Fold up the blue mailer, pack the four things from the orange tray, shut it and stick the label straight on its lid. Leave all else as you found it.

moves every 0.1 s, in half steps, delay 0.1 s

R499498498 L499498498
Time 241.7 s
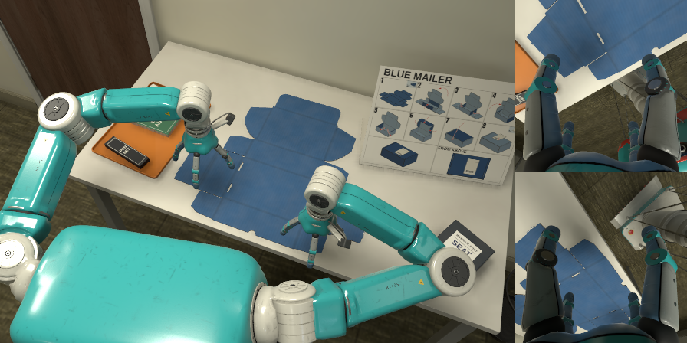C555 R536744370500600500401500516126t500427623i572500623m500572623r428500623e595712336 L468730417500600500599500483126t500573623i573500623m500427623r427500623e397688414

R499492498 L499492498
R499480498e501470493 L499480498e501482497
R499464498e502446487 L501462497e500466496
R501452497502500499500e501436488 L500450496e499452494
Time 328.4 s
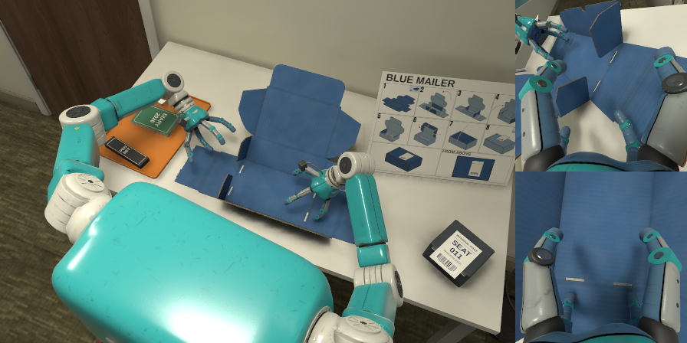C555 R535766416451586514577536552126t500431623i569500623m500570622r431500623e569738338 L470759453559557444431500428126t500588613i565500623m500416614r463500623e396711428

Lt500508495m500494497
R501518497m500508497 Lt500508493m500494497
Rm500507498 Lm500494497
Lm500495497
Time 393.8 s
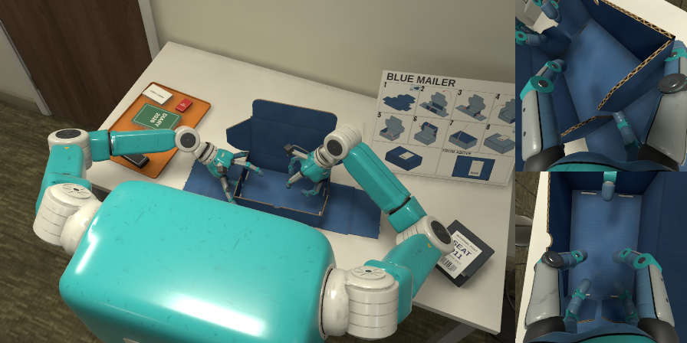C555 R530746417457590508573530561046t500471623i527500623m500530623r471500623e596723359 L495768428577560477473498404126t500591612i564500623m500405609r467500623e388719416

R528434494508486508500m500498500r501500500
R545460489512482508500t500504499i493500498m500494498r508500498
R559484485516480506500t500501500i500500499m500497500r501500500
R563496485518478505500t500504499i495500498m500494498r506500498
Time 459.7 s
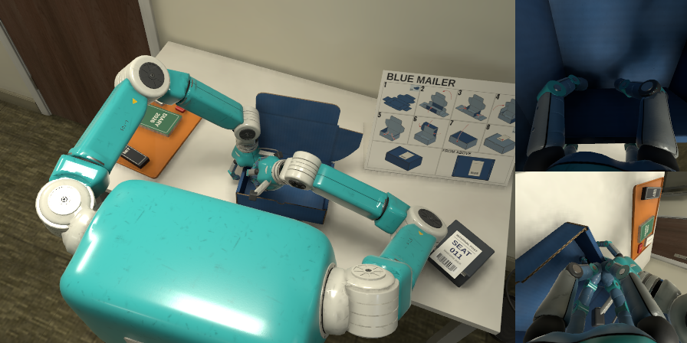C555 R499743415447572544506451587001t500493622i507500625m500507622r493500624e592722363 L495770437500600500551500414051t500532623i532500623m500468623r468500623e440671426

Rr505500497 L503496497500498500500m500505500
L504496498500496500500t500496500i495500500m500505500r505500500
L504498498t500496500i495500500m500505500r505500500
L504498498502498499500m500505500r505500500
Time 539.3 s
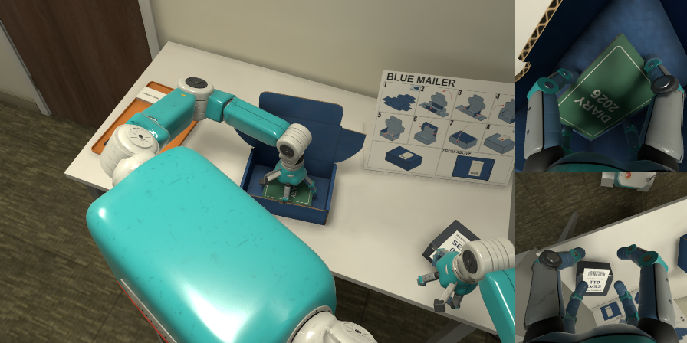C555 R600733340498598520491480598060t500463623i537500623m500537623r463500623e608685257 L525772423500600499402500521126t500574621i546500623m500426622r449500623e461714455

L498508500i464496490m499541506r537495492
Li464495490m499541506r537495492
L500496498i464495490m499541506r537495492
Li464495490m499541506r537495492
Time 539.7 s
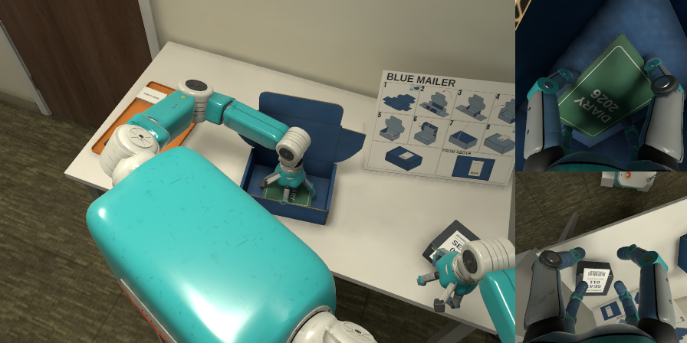C555 R600733340498598520491480598060t500463623i537500623m500537624r463500623e608685257 L525773423500600499402500521126t500574621i546500623m500426622r449500623e460714455

L500496498502498500500i464495490m499541506r537495492
Li464495490m499541506r537495492
L498496500500500500500t500486504i481497498m499520506r520497499
L498496500t500499500i500500501m500500501r500500501
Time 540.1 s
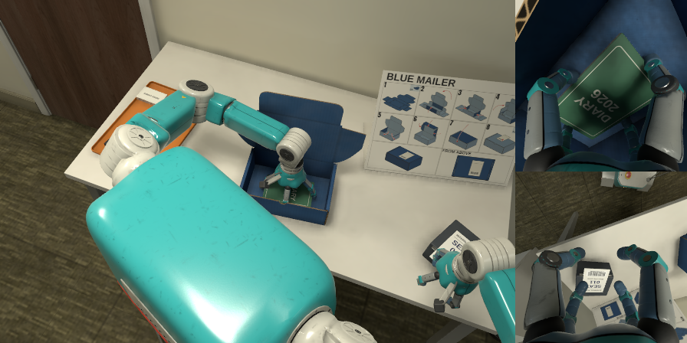C555 R600733340498598520491480598060t500463623i537500623m500537623r463500623e608685257 L525773423500600500402500520126t500574621i546500623m500425622r448500623e461714455

Lt500501500i501500500m500499500r499500500
Lt500502500i502500500m500498499r498500500
Lt500503500i503500500m500497499r497500500
Lt500504500i512500500m500494496r488500500
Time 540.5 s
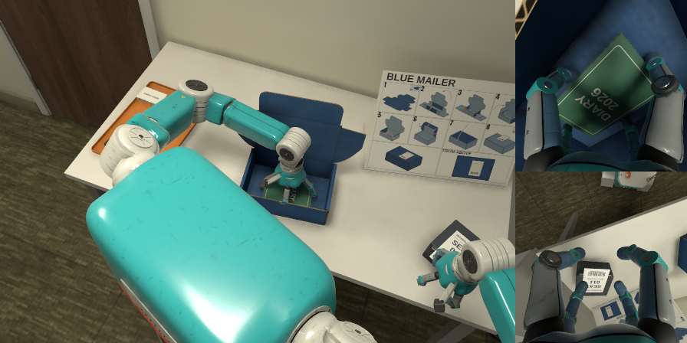C555 R600733340498598520491480598060t500463623i537500623m500537623r463500623e608685257 L525773423500600500402500520126t500578621i550500624m500422621r445500624e461714455

Lt500509495i528500497m500487491r475500496
Lt500512491i533500492m500483488r472500492
Lt500507494m500488491
Lt500500499i517500492m500496497
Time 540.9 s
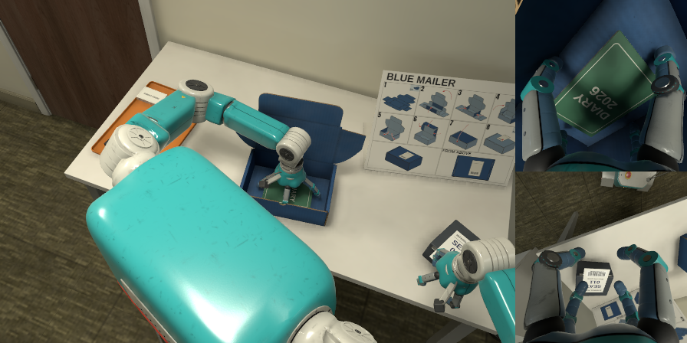C555 R600733340498598520491480598060t500463623i537500623m500537623r463500623e608685257 L525773423500600500402500520126t500588614i570500623m500407610r427500622e461714455

Li520500490m500503502r486500493
Li523500488m500506504r483500491
Li525500486m500507505r481500489
Li527500483r479500487
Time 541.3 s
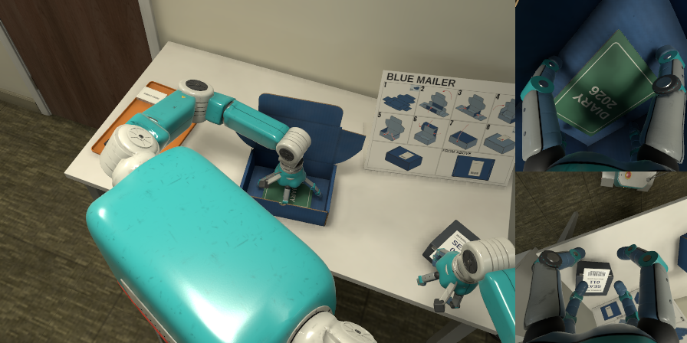C555 R600733340498598520491480598060t500463623i537500623m500537623r463500623e608685257 L525773423500600500402500520126t500585616i571500623m500412614r428500622e461714455

Li529500481r476500485
Li531500479r474500484
Li533500477r471500482
Li534500475r469500480
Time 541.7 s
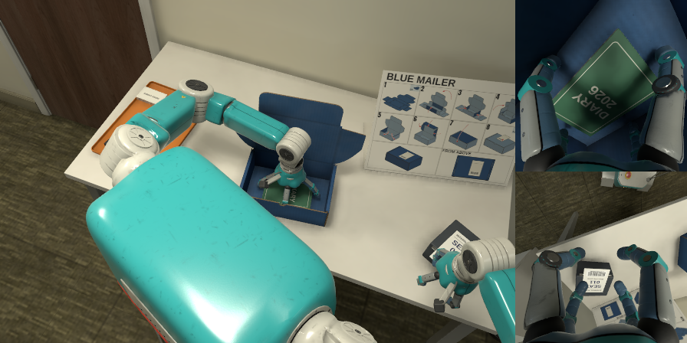C555 R600733340498598520491480598060t500463623i537500623m500537623r463500623e608685257 L525773423500600500402500520126t500585616i572500622m500415616r429500622e461714455

Li536500473r467500478
Li537500469r465500475
Li539500466r464500472
Li539500465r462500469
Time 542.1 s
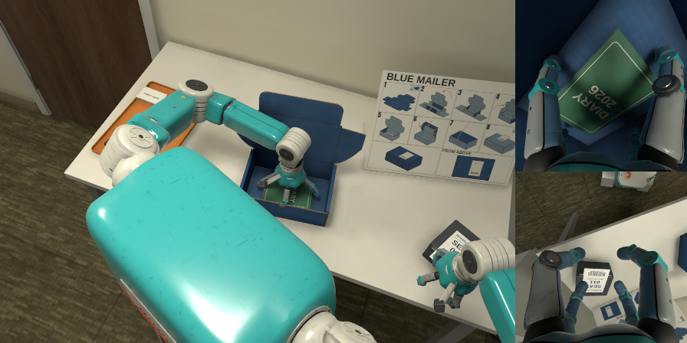C555 R600733340498598520491480598060t500463623i537500623m500537623r463500623e608685257 L525773422500600500402500520126t500585616i571500624m500415616r428500624e461714455

Li539500466r461500466
Li538500467r460500464
Li537500468r461500465
Li537500469
Li536500469r462500466
Li536500470r463500467
Li535500471r464500468
Li534500471r464500469
Li533500472r465500469
Li532500473r466500470
Li531500474r467500471
Li530500474r468500472
Li529500475r469500473
Li527500476r470500474
Li526500476r471500474
Li526500476r472500475
Li526500476r474500476
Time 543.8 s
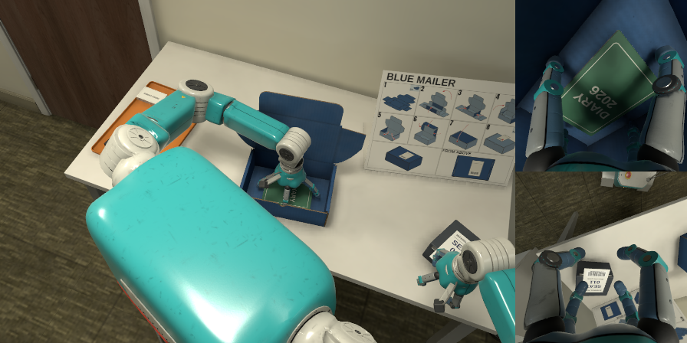C555 R600733340498598520491480598060t500463623i537500623m500537623r463500623e608685257 L525773423500600500402500520126t500585616i571500625m500415616r428500625e461714455

Li526500476r476500477
Li526500476r477500477
Li525500476r477500477
Li525500476r476500477
Li525500476r476500477
Li525500476r476500477
Li525500476r476500477
Li525500477r476500477
Li525500477r476500477
Li525500477r476500477
Li525500477r476500477
Li525500477r476500477
Li525500477r476500477
L500476500i525500477r476500477
L500436500i525500477r476500477
L498402500i525500477r476500477
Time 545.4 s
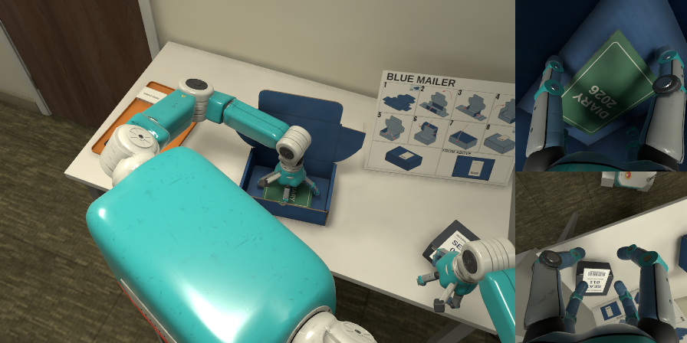C555 R600733340498598520491480598060t500463623i537500623m500537623r463500623e608685257 L525765423500600500402500520126t500585616i571500625m500415616r428500625e461712456

L494392500i525500477r476500477
L492414500i524500477r476500477
L496458500i524500477r475500477
L498488500i524500477r475500477
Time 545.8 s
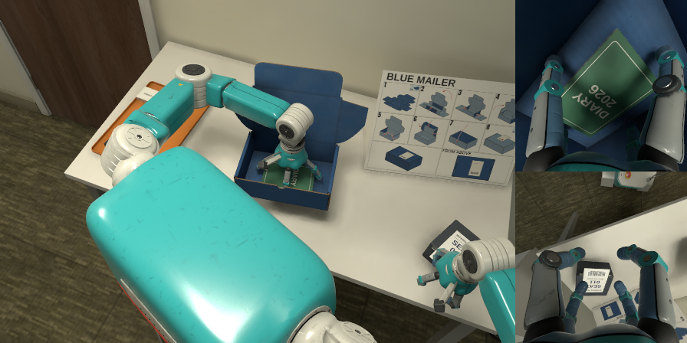C555 R600733340498598520491480598060t500463623i537500623m500537623r463500623e608685257 L524751423500600499402500520126t500585616i572500625m500415616r429500625e462704458

Li524500477r475500477
Li524500477r475500477
Li524500477r475500477
L492492502500498502500t500491506i503500493m500507504r497500493
L460478506494496508500t500484507i491500497m500514507r508500497
L425468513488492512500t500484506i489500498r510500498
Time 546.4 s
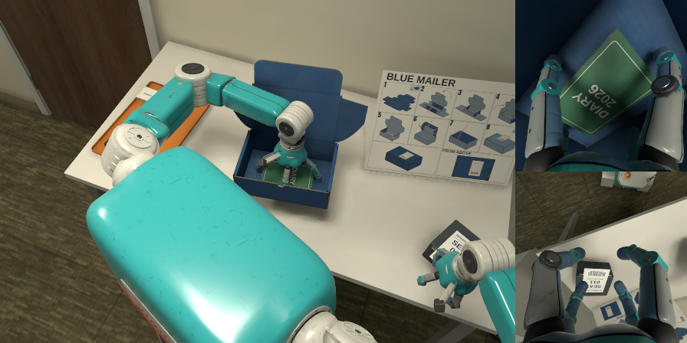C555 R600733340498598520491480598060t500463623i537500623m500537623r463500623e608685257 L521749423497600497402498519126t500578620i571500622m500420619r429500622e459703459

L405478518483490515500t500488503i493500501m500512505r507500501
L399492522483490517500i495500501m500509502r504500501
L399498520483490517500t500497500m500512501
L399500520481490517500t500495500m500505500r503500500
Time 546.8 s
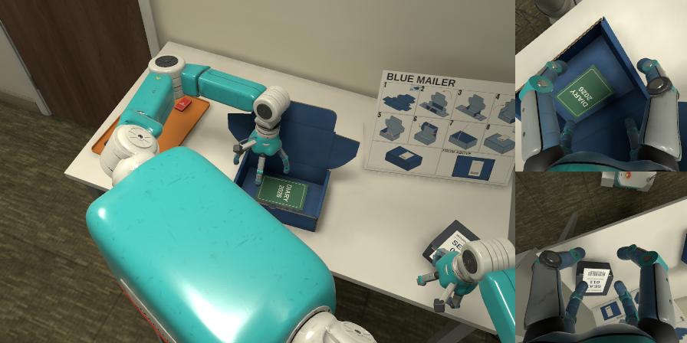C555 R600733340498598520491480598060t500463623i537500623m500537623r463500623e608685257 L499747427487598485401489513118t500566623i561500623m500434624r438500623e440701463

L397500520481490517500t500498500m500504500e400474502
L397500522483490515500t500497500m500503500e398468496
L401500526488490512500t500497500
L405504534492490506500i493500501m500506501r507500501
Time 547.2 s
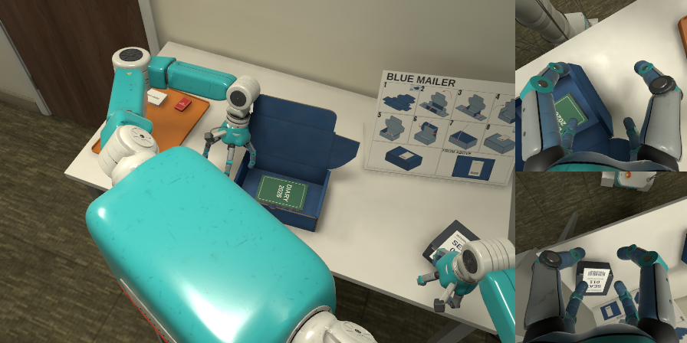C555 R600733340498598520491480598060t500463623i537500623m500537623r463500623e608685257 L475747433478593471402479506108t500561623i560500623m500440624r440500623e418695462

L408506546498490496500t500489501i482500501m500517501r518500501
L412510555502490490500t500497501i494500501m500505501r505500501
L418512561507488486500t500501499i505500499m500496499r494500499
L423512567511488484500t500505499
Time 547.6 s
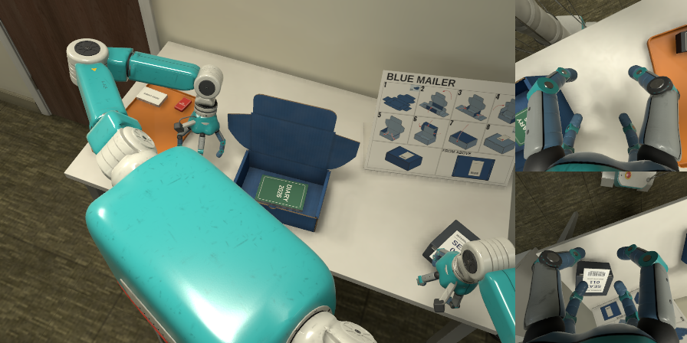C555 R600733340498598520491480598060t500463623i537500623m500537623r463500623e608685257 L456750445489595472401487498099t500557624i554500624m500445624r446500624e396681454

L429510575513488486500
L435508580510490490500
L443506584510490494500
L447506588512490496500
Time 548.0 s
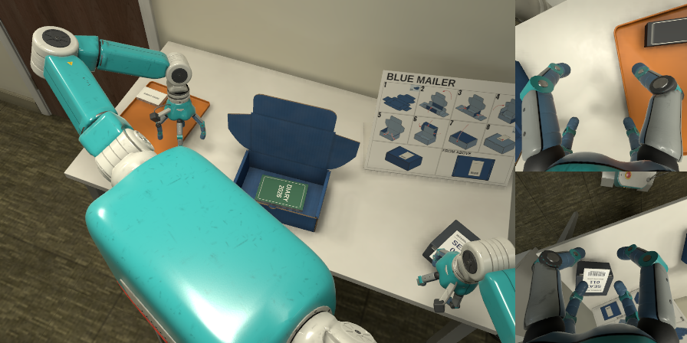C555 R600733340498598520491480598060t500463623i537500623m500537623r463500623e608685257 L444752461496597478401494490106t500559623i559500623m500440623r441500623e387668445

L451506588512490498500
L450506590510490500500
L454506590510490500500
L452506590512490500500
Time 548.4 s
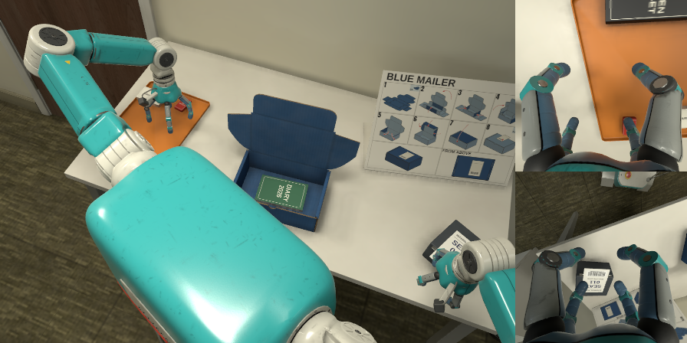C555 R600733340498598520491480598060t500463623i537500623m500537623r463500623e608685257 L434753480498599485402496482106t500559623i559500623m500440623r440500623e387668445

L452504590512490498500
L452504590510490498500
L452506590510490500500
L452506592512490500500
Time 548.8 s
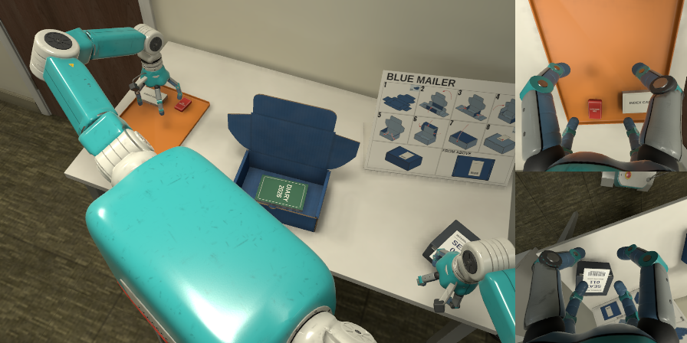C555 R600733340498598520491480598060t500463623i537500623m500537623r463500623e608685257 L423755500500600493403498475106t500559623i559500623m500440623r440500623e388674447

L454504590512490500500
L459504580512492500500
L474502547
L491498516502498500500
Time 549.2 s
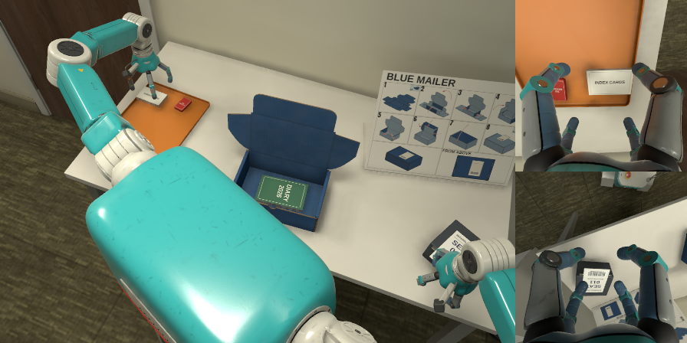C555 R600733340498598520491480598060t500463623i537500623m500537623r463500623e608685257 L415756516500600499405500470106t500559623i559500623m500440623r440500623e392682451

hold
hold
L498526500502496500500e504508506
L496554502502494500500e510522506
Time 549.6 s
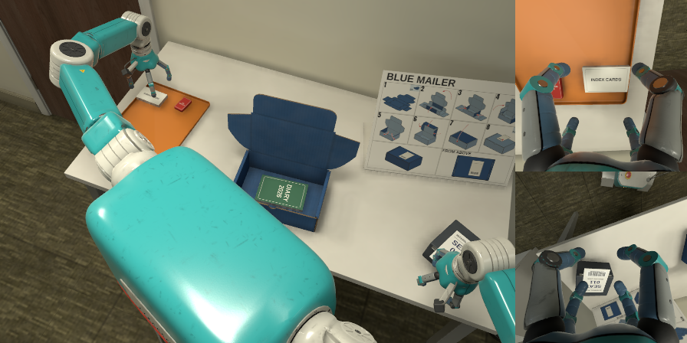C555 R600733340498598520491480598060t500463623i537500623m500537623r463500623e608684257 L415760516500600500405500467106t500559623i559500623m500440623r440500623e392683451

L498558502500496500500
L498550500500498500500
L502538498
L506526496
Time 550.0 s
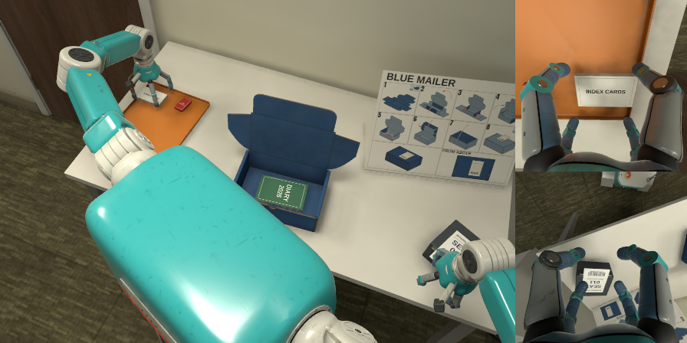C555 R600733340498598520491480598060t500463623i537500623m500537623r463500623e608684257 L415770517500600500406500466106t500559623i559500623m500440623r440500623e395689453

L508514494
L510508494
L506510496
L502512498
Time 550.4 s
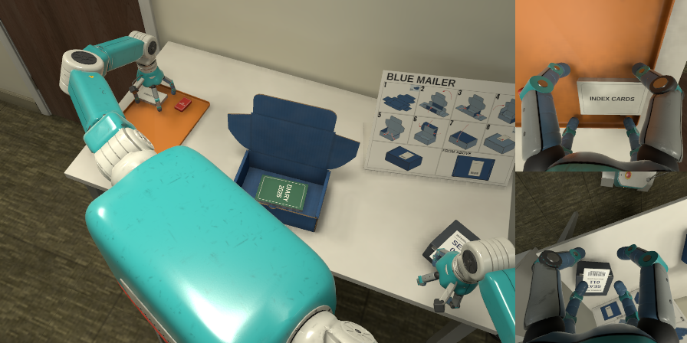C555 R600733340498598520491480598060t500463623i537500623m500537623r463500623e608684257 L417773516500600500406500466106t500559623i559500623m500440623r440500623e395691453

L500508498
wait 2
L500500498t500494500i495500500m500504500r505500500
L500496498t500493500i494500500m500505500r506500500
L498494498
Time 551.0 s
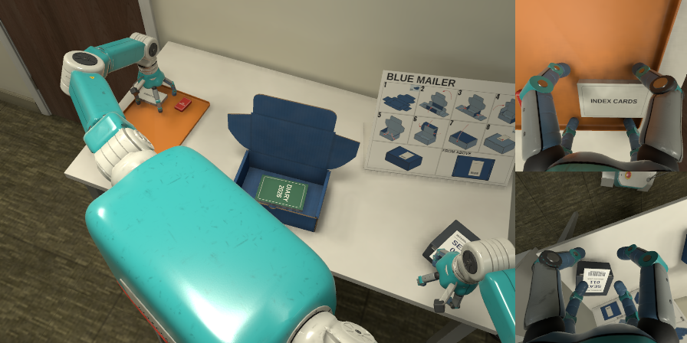C555 R600733340498598520491480598060t500463623i537500623m500537623r463500623e608684257 L417773516500600500406500466100t500556623i556500623m500442623r443500623e395691453

Lt500498500i494500500m500505500r506500500
Li494500500m500505500r506500500
Li494500500m500505500r506500500
L500498500t500498500i494500500m500505500r506500500
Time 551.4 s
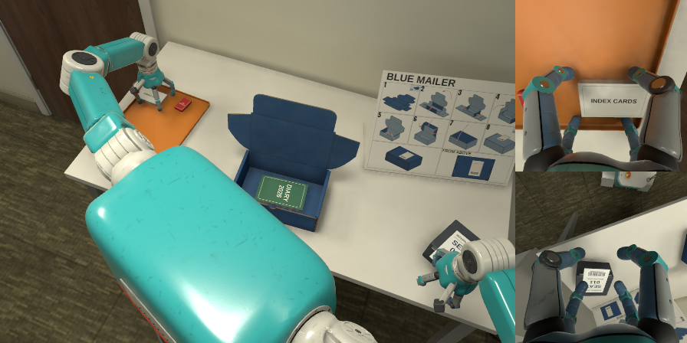C555 R600733340498598520491480598060t500463623i537500623m500537623r463500623e608684257 L417773516500600500406500466093t500553623i550500623m500447623r449500623e395691453

Lt500497500i494500500m500505500r506500500
Lt500496500i495500500m500505500r506500500
Lt500496500i495500500m500505500r506500500
Lt500496500i500500501m500505500r500500501
